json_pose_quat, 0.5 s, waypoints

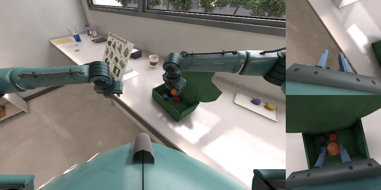R 507 -182 951, 22 -33 -92, -83 -55 -1, 36. L 464 151 964, 43 6 -90, 2 -100 -5, 34. Base. Head 0 46. Camera 110 0 1324, 70 0 -72, 0 -100 0
{"right": {"position": [0.507, -0.182, 0.951], "rotation": [0.093, 0.862, -0.464, 0.179], "gripper": 0.036}, "left": {"position": [0.464, 0.151, 0.964], "rotation": [0.028, -0.975, -0.006, -0.221], "gripper": 0.034}, "base": [0.000, 0.000, 0.000], "head": [0.001, 0.800]}

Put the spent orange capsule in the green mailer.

{"right": {"position": [0.508, -0.183, 0.859], "gripper": 0.028}}
